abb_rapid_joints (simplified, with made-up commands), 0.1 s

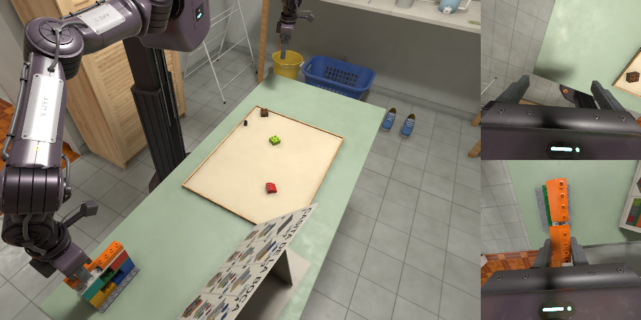R joints 66 106 -101 47 -68 27 145, 88 -795 160, 0 0 -100, 95 -33 0, 31. L joints -48 130 28 120 -54 10 149, 403 280 178, 0 0 -100, 0 -100 0, 110. Torso joints 799. Base. Camera 478 -962 795, -14 66 -74, 97 22 1
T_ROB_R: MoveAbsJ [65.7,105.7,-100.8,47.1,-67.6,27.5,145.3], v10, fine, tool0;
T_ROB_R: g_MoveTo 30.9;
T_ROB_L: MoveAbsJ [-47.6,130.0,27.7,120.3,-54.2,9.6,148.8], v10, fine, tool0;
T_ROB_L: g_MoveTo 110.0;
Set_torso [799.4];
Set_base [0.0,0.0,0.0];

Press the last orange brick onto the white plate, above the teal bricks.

T_ROB_R: MoveAbsJ [66.2,105.2,-102.2,46.8,-66.7,27.9,145.8], v60, fine, tool0;
T_ROB_R: g_MoveTo 0.0;
